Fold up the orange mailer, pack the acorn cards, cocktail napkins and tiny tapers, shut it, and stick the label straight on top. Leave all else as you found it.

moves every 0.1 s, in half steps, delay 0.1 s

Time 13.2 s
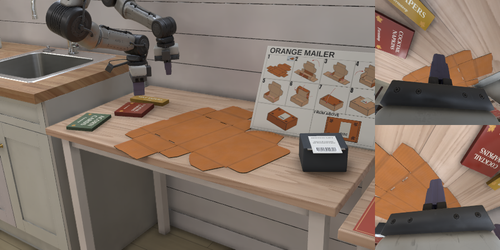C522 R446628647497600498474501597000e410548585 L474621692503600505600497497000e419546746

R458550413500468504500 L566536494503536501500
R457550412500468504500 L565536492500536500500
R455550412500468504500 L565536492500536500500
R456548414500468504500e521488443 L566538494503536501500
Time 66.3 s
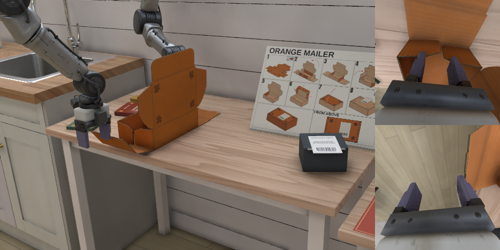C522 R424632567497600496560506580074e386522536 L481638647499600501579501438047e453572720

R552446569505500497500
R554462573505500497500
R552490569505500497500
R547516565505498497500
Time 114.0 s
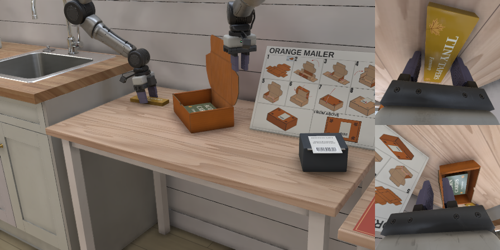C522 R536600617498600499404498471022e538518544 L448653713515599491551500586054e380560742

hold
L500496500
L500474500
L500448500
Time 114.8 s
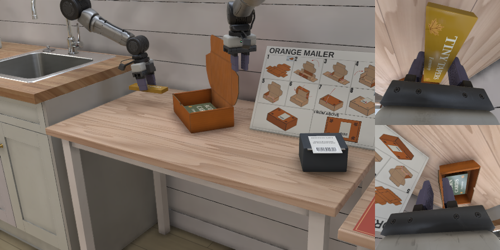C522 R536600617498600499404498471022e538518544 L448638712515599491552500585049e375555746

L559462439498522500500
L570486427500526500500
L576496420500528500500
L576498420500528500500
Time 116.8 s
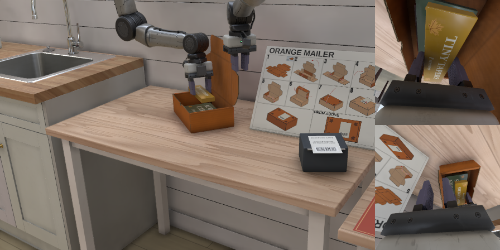C522 R536600617498600499404498471022e538518544 L503630655505598483596500529049e437574713

L500522500
L500542500
L498556500
L499556498
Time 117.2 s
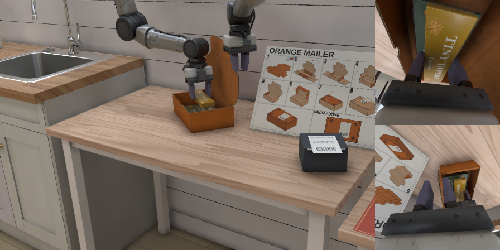C522 R536600617499600499404498471022e538518544 L503636655505598483596500529049e437574712

L498546500
L500532500500500500517
L500516500
L500506500
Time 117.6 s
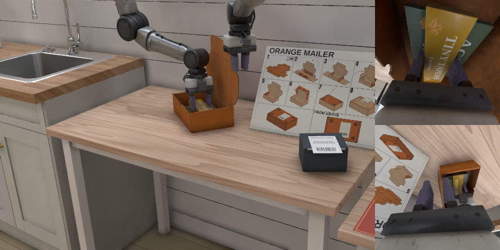C522 R536600617499600499404498471022e538518544 L503645655505598483596500529049e439574710

hold
hold
hold
hold
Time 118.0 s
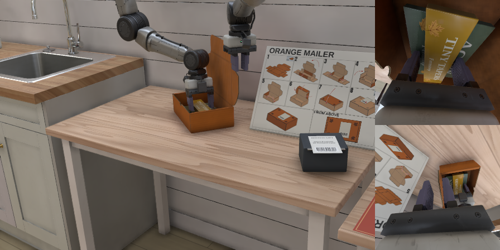C522 R536600617498600499404498471022e538518544 L503645655505598483596500529066e439574710

hold
L500494500
L500470500
L500442502500500500460
L498422514502500500460
L494414533504500501460
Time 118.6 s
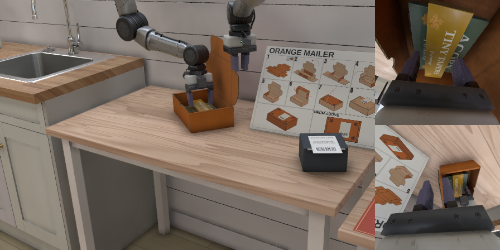C522 R536600617498600499404498471022e538518544 L503637655505598483596500529066e437574713

L488424563504500501500
L483438584505500503460
L480448596507500504500
L480448596507500504500
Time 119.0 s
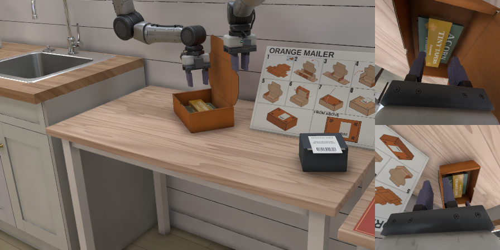C522 R536600617498600499404498471022e538518544 L500622668504599486596500529039e432574725

L482448596507500504500
L482446596507500504500
L486446597508500502500
L497448594508500502500
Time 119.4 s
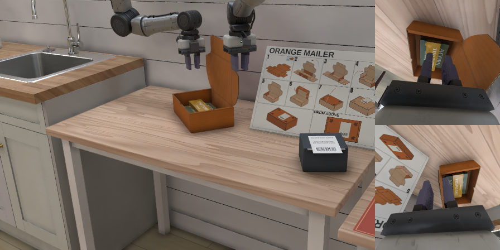C522 R536600617498600499404498471022e538518544 L496612686502600491596501529022e428572736

L530452578509500504500
L562460557509500504500
L572470533507500504500
L560482517505500503500
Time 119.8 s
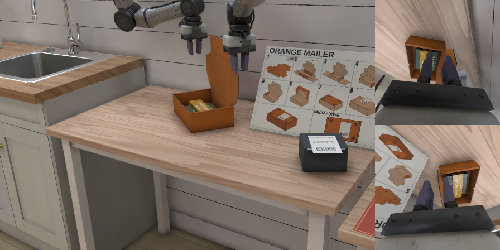C522 R536600617499600499404498471022e538518544 L504601703499600497596501529022e436568746

L533492506504500501500
hold
L500500500
hold
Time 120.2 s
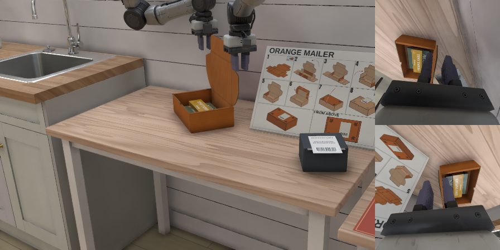C522 R536600617499600499404498471022e538518544 L510600704498600499596502529022e441568745

R500504502 L500504498
R496518509 L502518490
R491534518502502500500 L504536483
R490542524 L505542479
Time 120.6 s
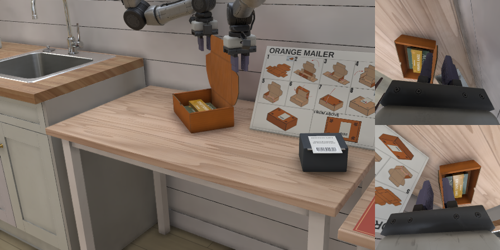C522 R536602618498600499404498471022e537522545 L510602703498600499596502529022e441568744

R491540520 L505538481
R495524511 L503524488
R499508504
hold
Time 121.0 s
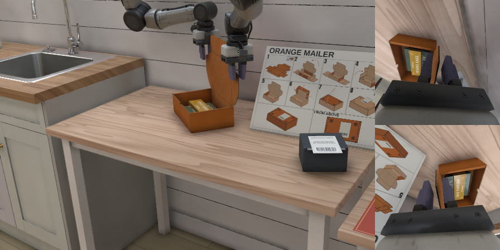C522 R534609621498600500404498472022e535527548 L511609700498600500596502529022e441569742

R500500500500500500478 L500500500500500500478
R500500500 L500500500
hold
hold
hold
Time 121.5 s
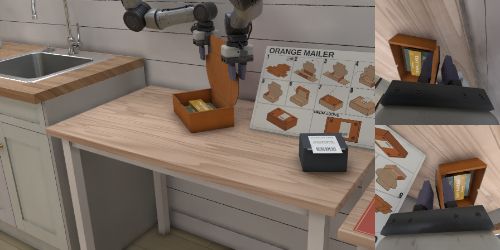C522 R534609621498600500404498472018e535527548 L511609700498600499596502529021e441569742

hold
hold
hold
R498500500500502500500
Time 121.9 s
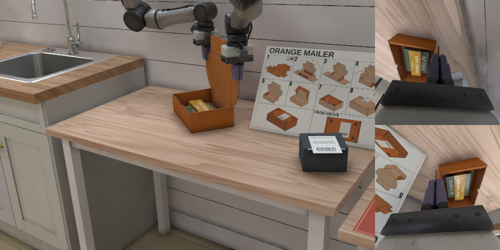C522 R534609621498600500404498472002e535527548 L511609700499600500596502529002e441569742

R494500499500510498500 L494500499500490500500
R488500497500520498500 L488500497500478498500
R483500496500530498500 L483500494500468498500
R480500497500536498500 L482500491500464498500
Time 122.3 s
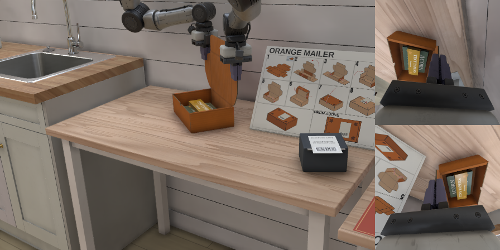C522 R533609621500600500402500481002e534528547 L509609699500600500592500538002e439570741

R480500497501540496500 L482500491501462496500
R480500499501540496500 L482500489501462496500
R478500498500540498500 L483500487500460498500
R479502501500538498500 L483502487500460498500
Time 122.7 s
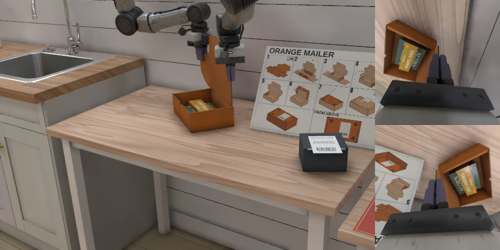C522 R528609621502600501401502513002e529530545 L505609697502600501576498565002e432572734

R479502503501538496500 L485502486499460496500
R480502505503538497500 L485502486499462496500
R480502505502540499500 L486500484499462496500
R482502508502540499500 L487502484499462498500
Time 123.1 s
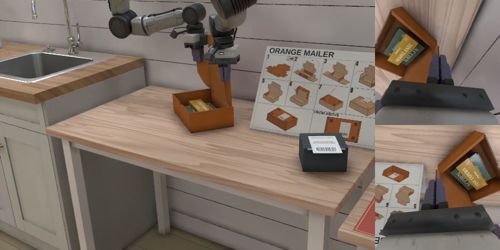C522 R524609621505600502407504536002e526532545 L502609695505600501558496581002e427574729

R482502508502538499500 L488502482499460498500
R482502508503538497500 L490502483499462496500
R481502510503538497500 L490502481499462496500
R483502510502538499500 L492502482497462495500
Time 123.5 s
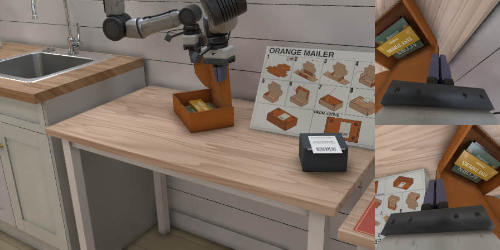C522 R520610623508600502423504564002e518537545 L500610691507600502530496595002e421575719

R484502513504538499500 L494502482497462495500
R484504513504538499500 L495502480497462495500
R486504513505538497500 L495502480497462495500
R486504513504538499500 L497502481497462495500
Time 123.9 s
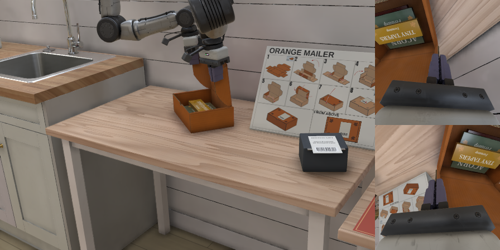C522 R517610625509600503441503581002e512540545 L498610687509600503505497600002e418575713

R488502515504538499500 L499502481497462495500
R488502515504538499500 L501502482495462495500
R490502516505538497500 L501502482495462495500
R488504514507536498500e463518509 L499502481498464493500
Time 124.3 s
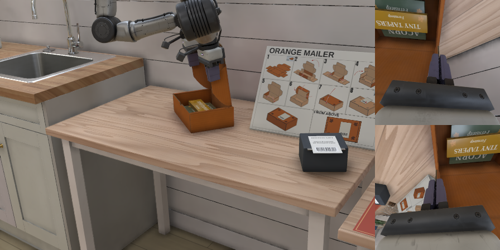C522 R514611629512599503469501595002e502547548 L498611683512599504474500597002e414574701

R483510508509526488500e458510502 L490508483500474484500
R475518500510514476500e446502493 L481516487504486474500
R468524494510506468500e439496489 L469524490508496467500
R469528492511500466500 L467528492511500464500
